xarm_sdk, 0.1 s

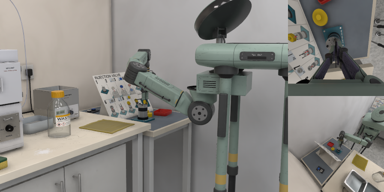R 657 -341 144, 0 0 -100, -91 40 0, 3. Base. Camera -141 1464 477, 40 -90 -16, -91 -40 0
arm.set_servo_cartesian([657.0, -341.5, 143.9, -179.8, 0.0, -113.8])
arm.set_gripper_position(19)
base.move(0.0, 0.0, 0.0)

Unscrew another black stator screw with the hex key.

arm.set_servo_cartesian([648.5, -342.1, 144.9, -179.8, 0.0, -86.5])
arm.set_gripper_position(0)
